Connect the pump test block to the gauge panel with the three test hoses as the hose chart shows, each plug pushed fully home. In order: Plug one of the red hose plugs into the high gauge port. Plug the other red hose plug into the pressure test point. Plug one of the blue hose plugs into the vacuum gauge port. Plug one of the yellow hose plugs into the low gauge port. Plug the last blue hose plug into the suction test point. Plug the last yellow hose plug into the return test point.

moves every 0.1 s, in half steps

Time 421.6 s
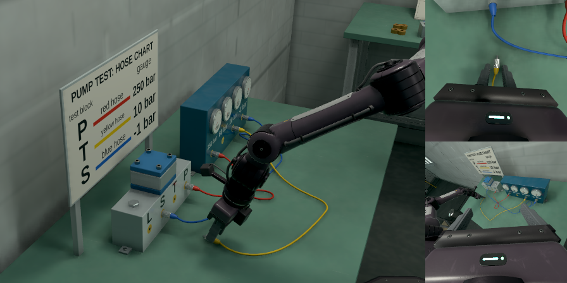C528 R610598676425550456474538589110e695610753 L509721544468593520553500585027e594613520

L493528509
L500512502
L502500500
hold
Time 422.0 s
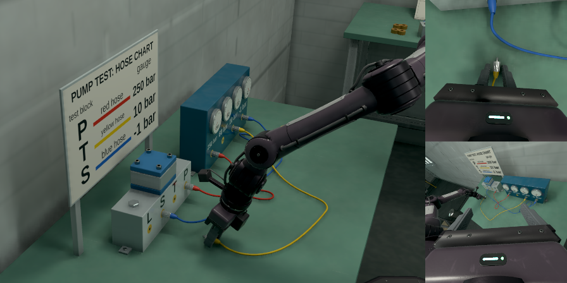C528 R610598675425550456474538589110e695610753 L508724544468593520553500585027e591614523

L502496502500500500474
hold
hold
L502498500
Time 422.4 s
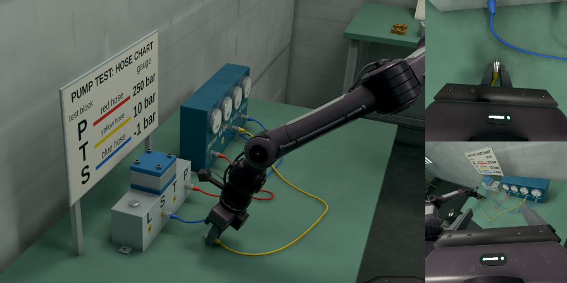C528 R610598676425550456474538589110e695610753 L508724544468593520553500585015e591614523

hold
hold
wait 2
L502480500
L502460502
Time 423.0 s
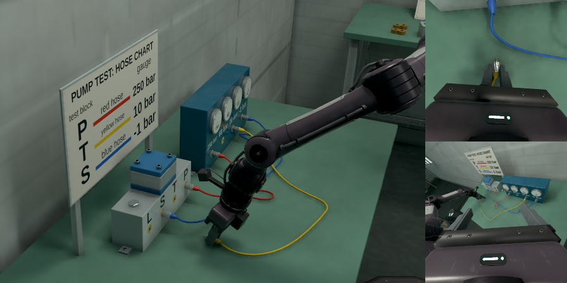C528 R610598676425550456474538589110e695610753 L508723544468593520553500585015e592614522

L502438512500496500500
L502430529500492500500
L499446556500486500500
L494472578500480500500
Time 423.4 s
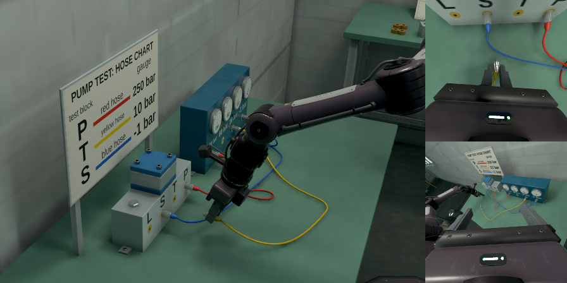C528 R610598675425550456473538589110e695610753 L507710551467593518547500588015e596612520

L487496583500480500500
L483514570500484500500
L480522546
L479522519
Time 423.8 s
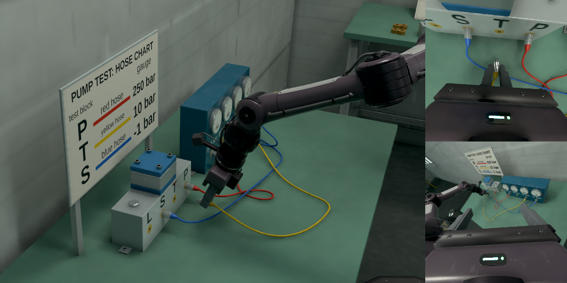C528 R610598676425550456474538589110e695610753 L503712566465593514537500593015e587612527

L483514508
L485504506
L487498508
L489496509
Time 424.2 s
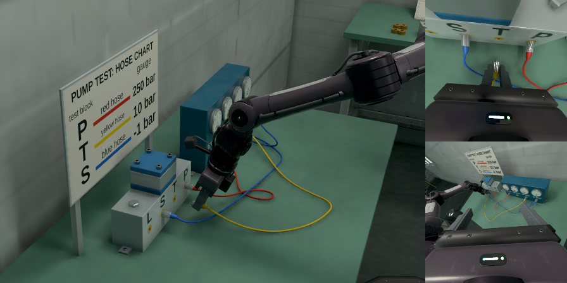C528 R610598675425550456474538589110e695610753 L499715567465593514537500593015e584613531

L494496503
L500498500
hold
hold
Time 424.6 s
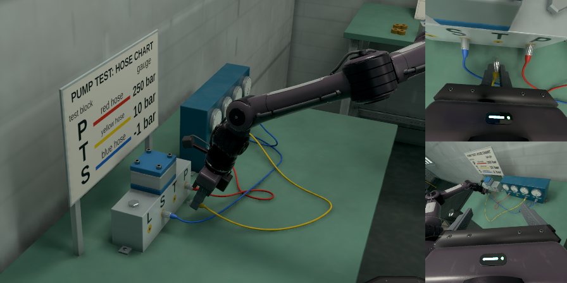C528 R610598675425550456474538589110e695610753 L498715568465593514537500593015e583613532

hold
hold
L489496507500498500500
L476496513
L474496513
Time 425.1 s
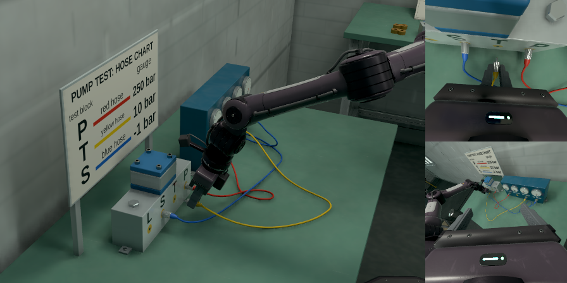C528 R610598675425550456474538589110e695610753 L495714569465593514536499593015e581613534

L479498509
L483498508
L489496505
L491496505
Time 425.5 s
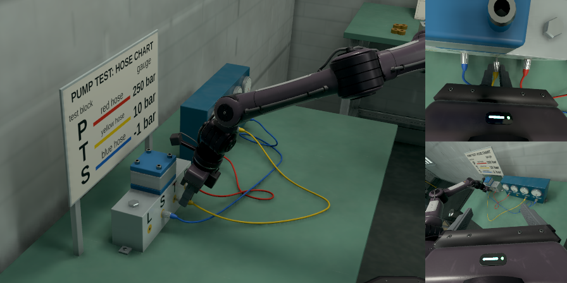C528 R610598676425550456474538589110e695610753 L491715571465593514536500593015e578614538

L491496505
L489496507
L483496508500500502500
L479496509
